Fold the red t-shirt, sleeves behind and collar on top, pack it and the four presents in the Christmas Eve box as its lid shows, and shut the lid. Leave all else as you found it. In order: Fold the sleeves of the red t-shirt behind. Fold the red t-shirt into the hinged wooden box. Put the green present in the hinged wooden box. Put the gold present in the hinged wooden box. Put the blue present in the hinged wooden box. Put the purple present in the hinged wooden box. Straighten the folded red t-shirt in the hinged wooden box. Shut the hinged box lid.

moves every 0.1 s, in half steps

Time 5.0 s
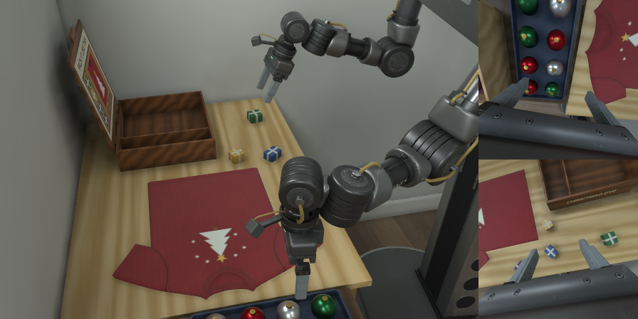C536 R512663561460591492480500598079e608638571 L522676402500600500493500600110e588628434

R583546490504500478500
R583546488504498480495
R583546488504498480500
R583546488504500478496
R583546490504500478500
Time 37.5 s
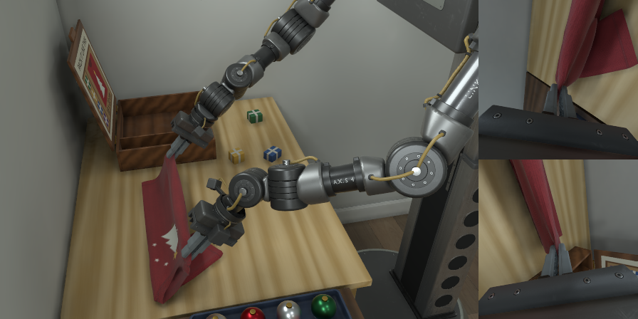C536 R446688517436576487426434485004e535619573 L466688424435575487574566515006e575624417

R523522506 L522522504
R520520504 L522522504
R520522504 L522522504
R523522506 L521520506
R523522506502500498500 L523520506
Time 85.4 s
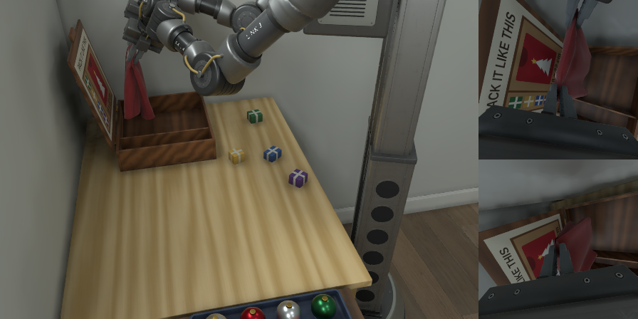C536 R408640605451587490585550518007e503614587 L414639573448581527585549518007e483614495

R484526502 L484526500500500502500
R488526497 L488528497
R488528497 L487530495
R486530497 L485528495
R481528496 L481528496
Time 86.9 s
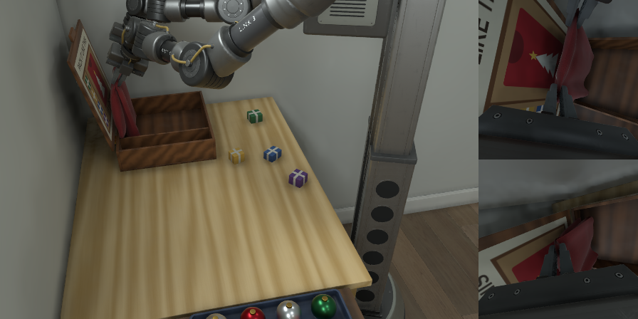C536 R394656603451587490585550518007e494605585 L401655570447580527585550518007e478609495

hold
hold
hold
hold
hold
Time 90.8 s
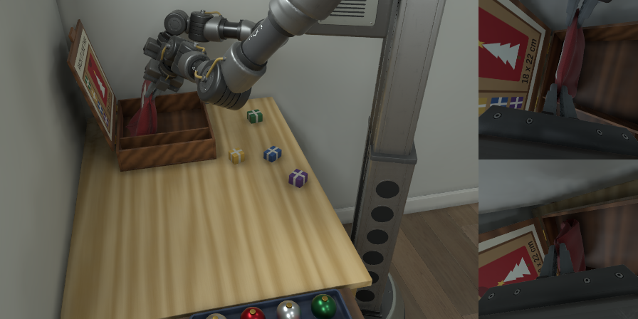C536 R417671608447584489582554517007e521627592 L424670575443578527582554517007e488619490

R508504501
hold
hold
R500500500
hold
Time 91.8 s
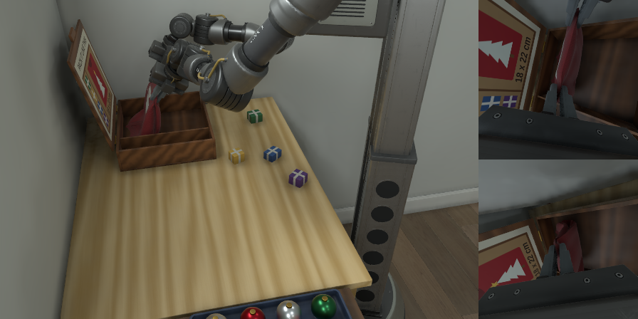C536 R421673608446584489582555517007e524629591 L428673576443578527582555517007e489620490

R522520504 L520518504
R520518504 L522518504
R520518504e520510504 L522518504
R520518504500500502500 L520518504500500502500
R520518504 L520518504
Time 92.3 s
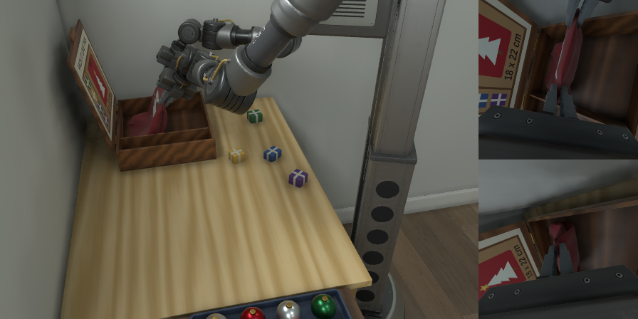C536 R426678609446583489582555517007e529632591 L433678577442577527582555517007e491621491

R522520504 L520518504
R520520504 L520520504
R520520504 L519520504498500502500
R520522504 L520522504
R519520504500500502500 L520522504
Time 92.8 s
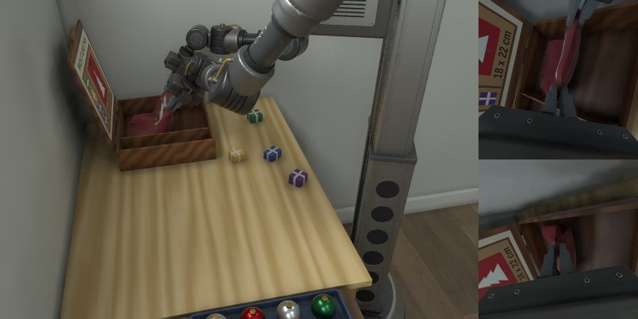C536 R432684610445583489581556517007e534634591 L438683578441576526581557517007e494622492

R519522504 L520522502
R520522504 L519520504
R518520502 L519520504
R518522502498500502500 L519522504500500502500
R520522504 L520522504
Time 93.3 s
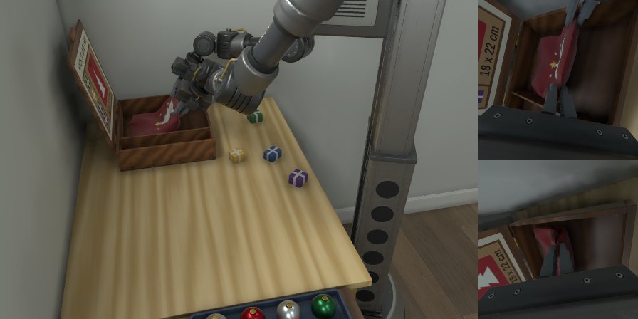C536 R437690611444582489581557517007e538635590 L443689579441576526580557517007e497624494

R520520504 L519520504
R517518504 L519518504
R516520502 L516520502
R514520503500500498500 L514520503500500498500
R514518503 L514518503
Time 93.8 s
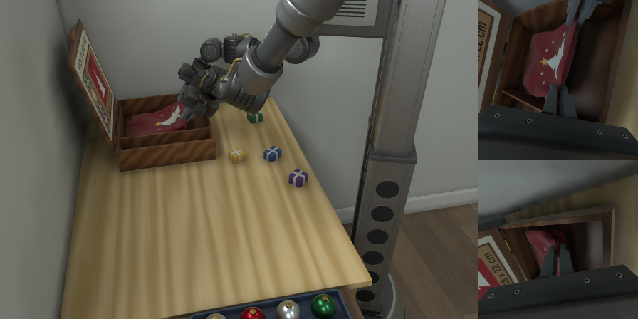C536 R442695612444582488581557516007e542636590 L448694580441576526581557517007e500624497

R512516503 L514516503
R514518503502500498500 L514518503500500498500
R510514503 L510512501
R506506501
L500502500
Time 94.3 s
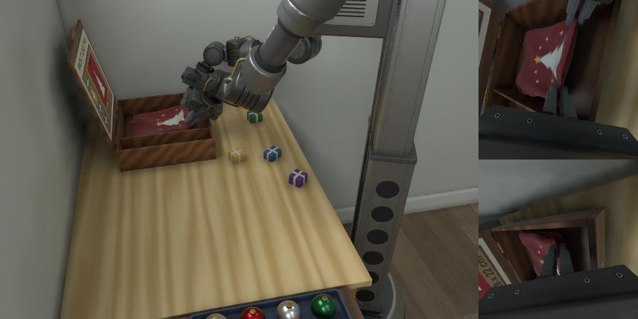C536 R444699613445583489581556517007e544637591 L451698581442577526581556517007e502625498

L500500500
hold
hold
hold
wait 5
R502500500500500496500 L502502500502500496500
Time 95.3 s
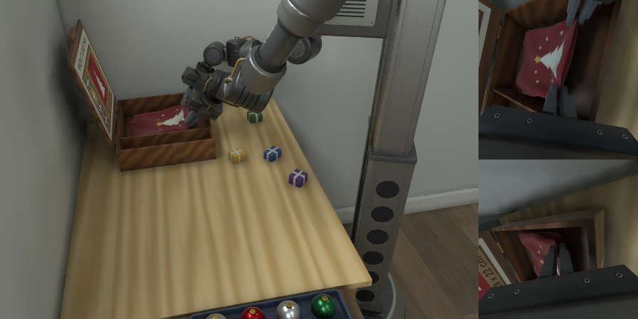C536 R444699613445583489581556517007e544637591 L451698581442577526581556517007e502625498

R504502502501500492500 L504504500501500492500
R504504502501500492500 L504504500501500492500
R504506500501500492515 L504504502503500492515
R502504500501500494500
hold
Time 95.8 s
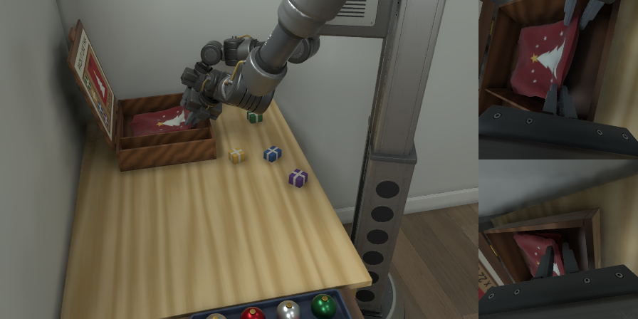C536 R445700613451587490585550517022e542636592 L452699581447580527585550518007e502625497

R500498500
hold
hold
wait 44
L502498500
R504492500 L506492497
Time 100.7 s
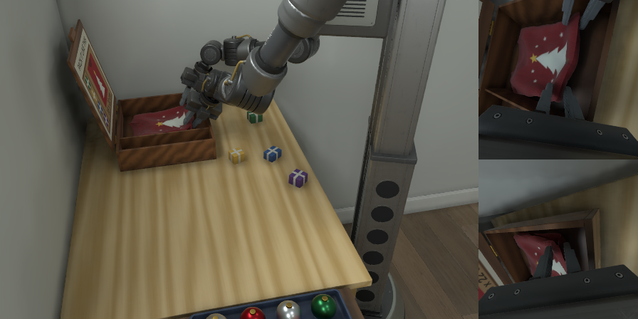C536 R445700613451587490585550518022e542636592 L452699581447580527585550518022e502625497

R508484501 L510486495
R512480501 L511484493
R512482503 L511484493
R510482503 L512482495
R508480503500500500503 L512482495
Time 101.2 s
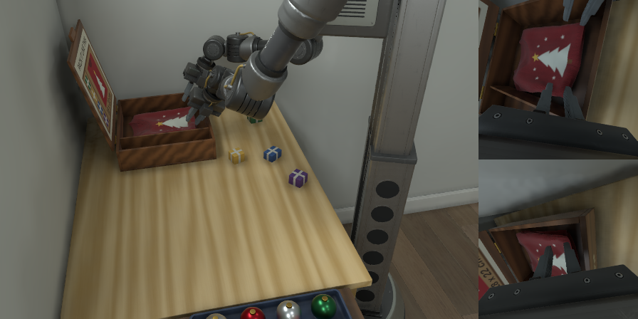C536 R448695614451587490585550518022e544637590 L455695580447580527585550518022e502627493

R510482501500500500503 L510482495
R510478501 L511480493500500500503
R514464503 L517466492
R519450504e504498481 L521454490
R514464503e506500501 L513466493
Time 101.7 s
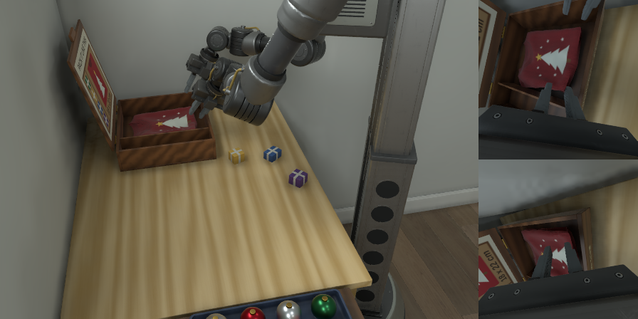C536 R451687615451587490585550518025e546637586 L459687578447580528585550518025e501628488

Re509504527 L504488498
Re512506543
R500498502500500500503e511504545 L500498500
R508476501e504500522 L510478495500500500503
R516454500500500500504e486496483 L519456488
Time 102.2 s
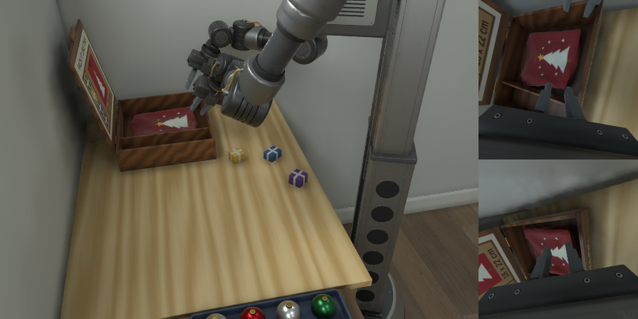C536 R453683615451587490585550518028e549638594 L460683577447580527585550518027e500627486

R514448495500500496500e468492461 L518448476500500496500
R507458489501500490500e456488462 L511454469501500492500
R501474490e467492489 L504470478
R498490496502500496500e486498523 L499490492
Re499502546 L498498502500500498500
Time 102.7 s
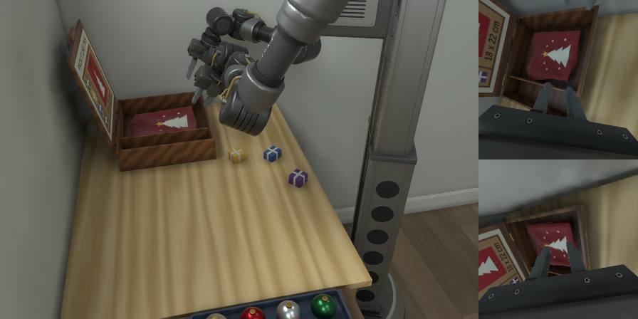C536 R454674613455589491587546518032e542636590 L463674571450582528587547518028e499629480

Re502500556 L500500504
Re504498562
Re507496568
Re507494574
Re508490580
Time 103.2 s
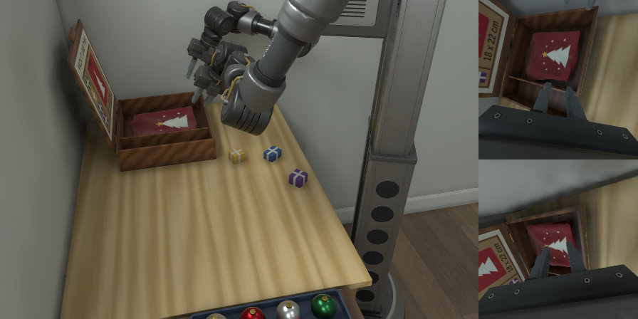C536 R454674613455589492587545518032e544636608 L463674572451582528587546518028e500629480

Re508484582
Re506480580
Re504476580
Re498470583
Re494464583
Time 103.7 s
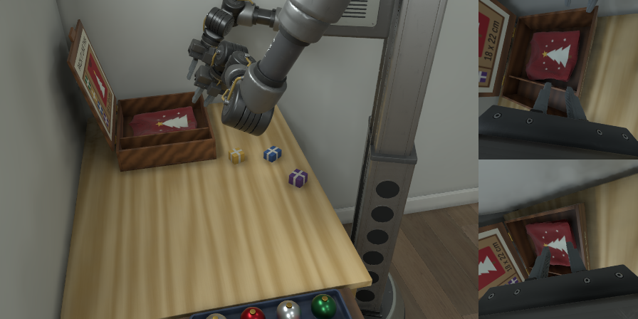C536 R455674612456589492587545518032e546631628 L463674571451582528587546518028e500629480

Re490460579
R493498515498500500504e485458572 L498502504
R493486511500500496500e469464547 L499488494500500496500
R495506509500500500500e502504496 L495504509500500500500
hold
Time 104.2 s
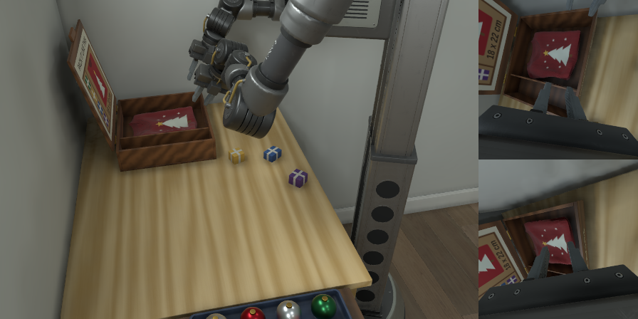C536 R456674611456589491587545519036e545625640 L463672570451582529587545518028e500629479

R497508508500500500500 L495512515498500500500
L497506508
hold
Re499506492
R499504508e503516474
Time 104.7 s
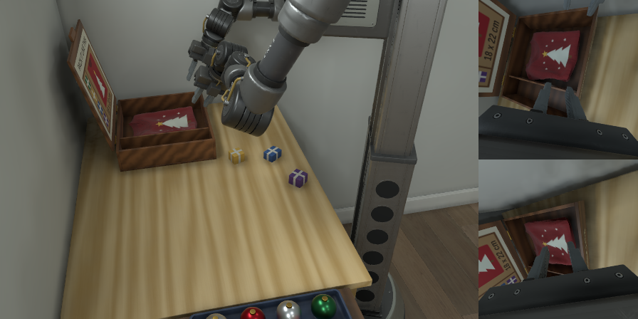C536 R456675611456589491587545519036e545625639 L463674571451582529587546518028e500629480

Re507528451
Re508532437
Re505530431
Re503526427
R500500502e498522424
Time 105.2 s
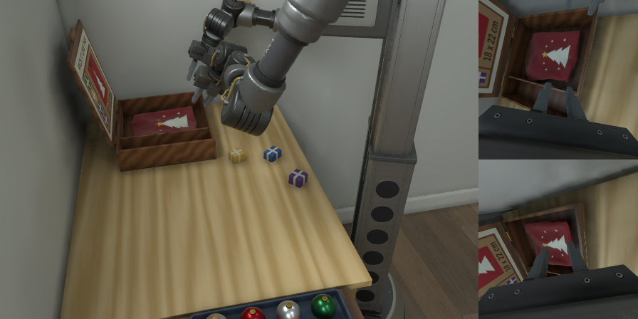C536 R456675612456589491588545518036e546633624 L463674572451582528587546518028e500629480

Re494518424
Re496514436
R500500496
hold
L500500500
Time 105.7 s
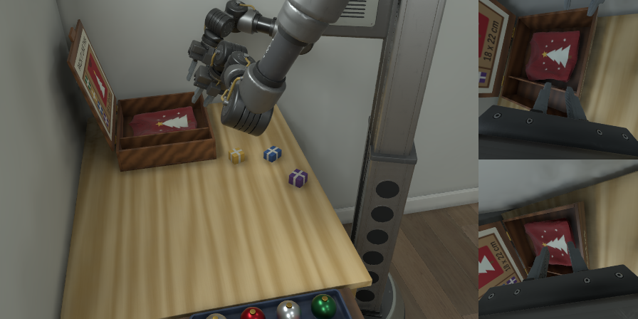C536 R455675612456589491588545519036e546636611 L463674572451582528587546518028e500629480

R500500504
L500500500
L499498486500496498500
L496496458500490496500
L493496434501486492503
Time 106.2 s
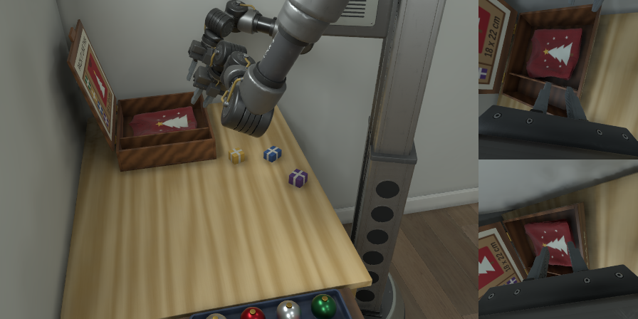C536 R455675612456589491588545519036e546636612 L462673568451583526587545521028e500629477

L493496426501486490500
L493494426501484490504
L493494426499484492500
L493496428499484490500
R500500500 L493496428499484490500
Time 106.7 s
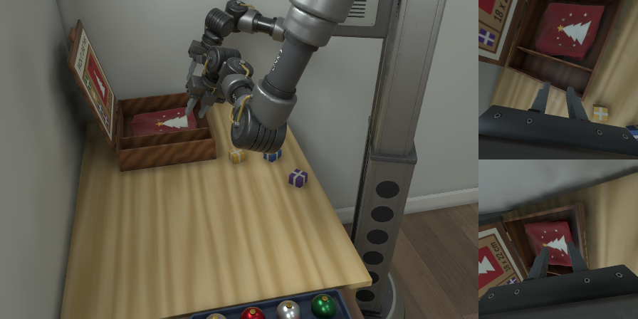C536 R455675612456589491587545519036e546636612 L460672548456587520587536533032e507633464

L493494428501484492500
L493494428501484492500
L493494428499484490504
L493494426499482490500
L493494428499482492505
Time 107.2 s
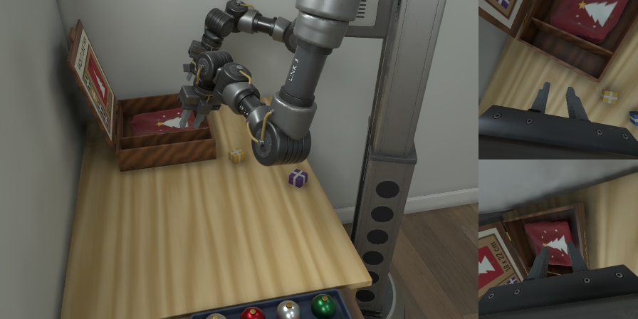C536 R455675612456589491587545519036e546636612 L458670529461591515584528546034e519636456

L493496428499484492500
L493496428501484490500
L493494428501484490500
L493494428499484492503
L493494430499484492500
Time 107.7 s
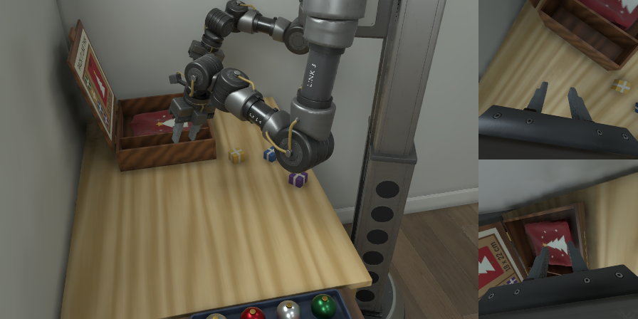C536 R455675612456589491587545519036e546636612 L457669512467594511579521557040e531638456

L493494428499484490500
L493494428499484490500
L493494428499484492500e506500497
L493494428499484490500e502500496
L493494426499482490504e498498496
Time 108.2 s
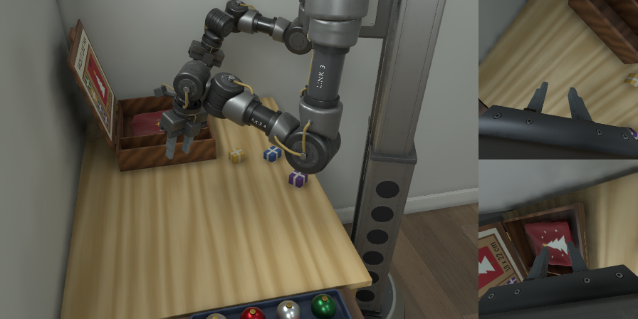C536 R455675612456589491587545519036e546636612 L455668491475597506571514569040e535639457

L493494428501484490500e496498496
L494496442501486492500e493500495
L497498472e495500494
L499498492e497500494
L500498500498500500500e500500496
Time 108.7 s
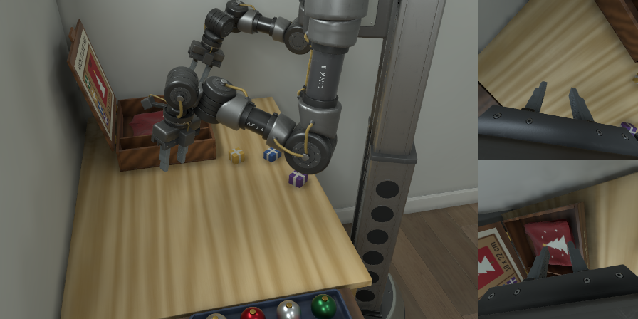C536 R455675612456589491588545519036e546636612 L454667479480598505565510576044e534639457

hold
L500500500
hold
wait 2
R502500500502498500500
R502502502504496500500e501500494
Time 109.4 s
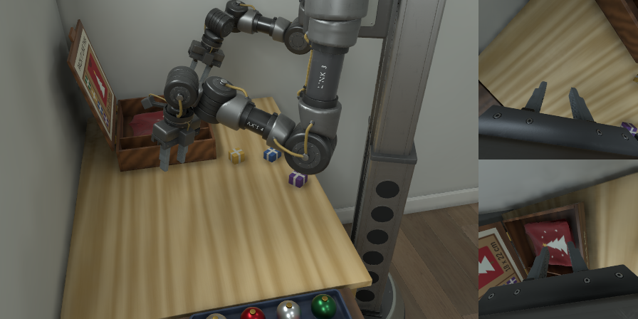C536 R456675612456589491587545519036e546636612 L454667479480598504565510576044e534639457

R504504502508492499500e505502491
R506504501510488499500e509504493
R509506505514484501500e514504497
R509508505518482500500e520504496
R513510505520478498500e521506494
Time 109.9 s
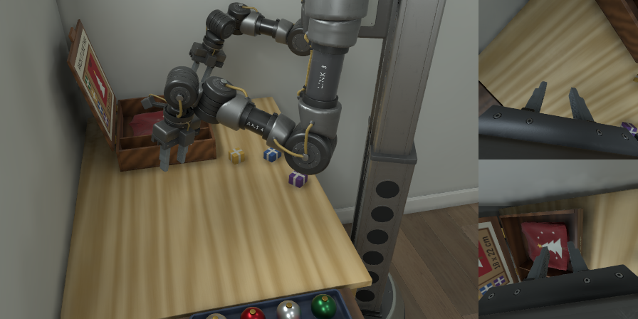C536 R457677613457590495585542532036e549637610 L454667479480598504565510576044e534639457

R517508504522474496500e521504492
R521510506524472496500e525506491
R522510504525470493500e529506493
R528512503525466491500e531506493
R532510501523464490500e531504493
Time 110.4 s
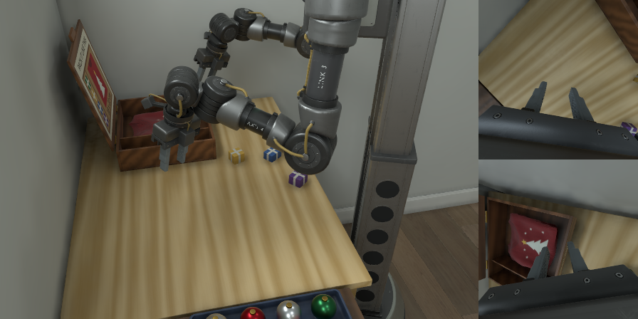C536 R462679614462592504575529560036e555638607 L454667479480598504565510576044e534639457

R538512500525462487500e533504491
R540512498523460486500e535504490
R546514495521458484500e535504490
R548512493518456482500e535502492
R551512491516456480500e535502492
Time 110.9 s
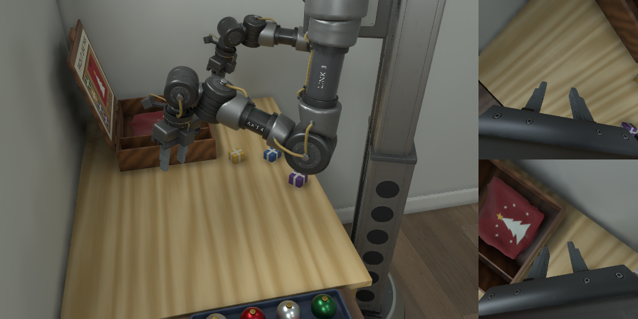C536 R473683613471595510550506587036e564639605 L454667479480598504565510576044e534639457

R555510487512456481500e535500490
R555510485510456481500e535500492
R555508483506458481500e531500493
R554508481504458480500e531500493
R552508479500460482500e529498493
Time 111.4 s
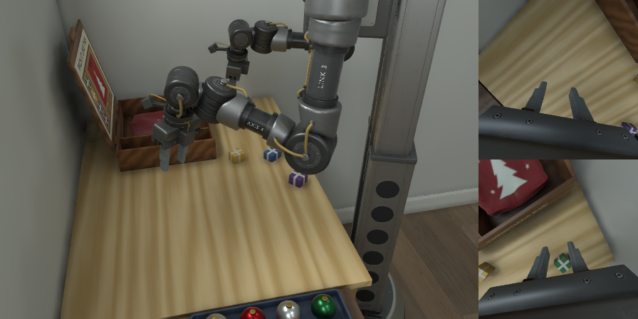C536 R488685609485598510508491599036e574639602 L454667479480598504565510576044e534639457

R550506479498462484500e527498493
R548504479497464486500e525498493
R544504480497468486500e523498494
R540504480497472488500e520498494 L500500500
R532502483495476490500e518498496
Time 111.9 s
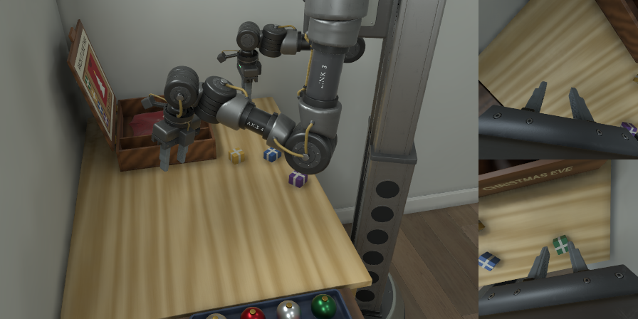C536 R501687603496600504476495597036e580638600 L454667479479598504565510576044e534639457

R529500485495480492500e514498497
R523500488495484494500e512498497
R515502490496488496500e508498497
R509502493e504500500
R504500498e502500500
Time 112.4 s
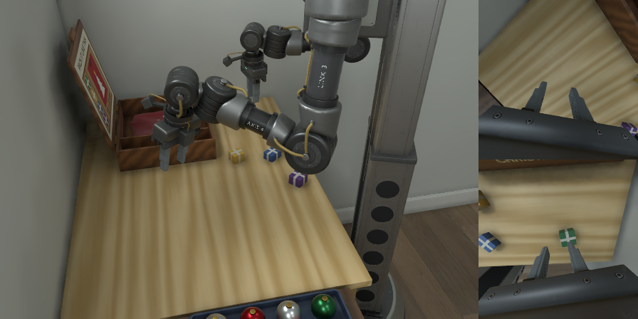C536 R506687600500600500463500593036e583638599 L454667479480598504565510576044e534639457

hold
hold
hold
R501510508500500500508
R501520514500500500515
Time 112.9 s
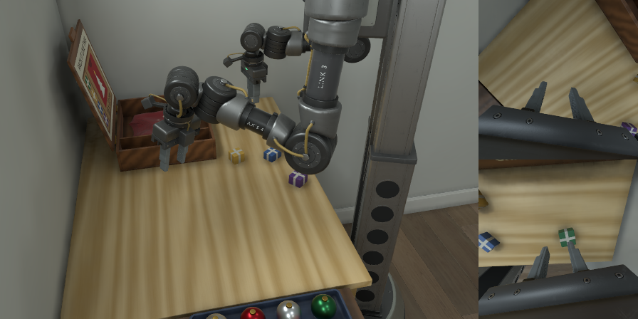C536 R506688601500600500464500593036e583638599 L454667479480598504565510576044e534639457

R504526516
R502524516500500500516
R502524518
R502524518500500500508
R504524516
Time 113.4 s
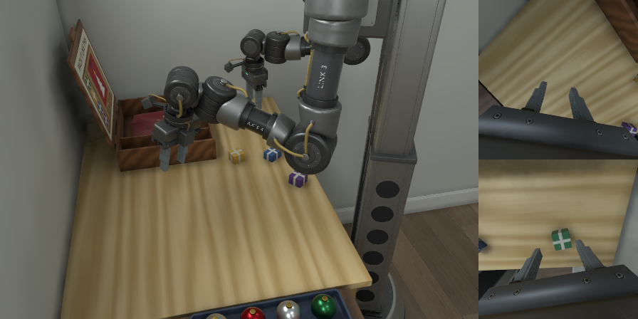C536 R507695606500600499463501593067e583638595 L454667479480598504565510576044e534639457

R502524516
R501530510
R500534502502500500497
R500536500
R500536502
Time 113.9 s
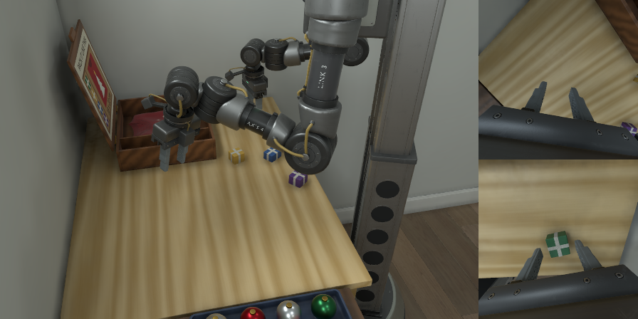C536 R507704607501600500463500593064e582638593 L454667479480598504565510576044e534639457

R500534500
R500532500
R500520498
R500508500
R500500500500500500497
R500500500500500500497
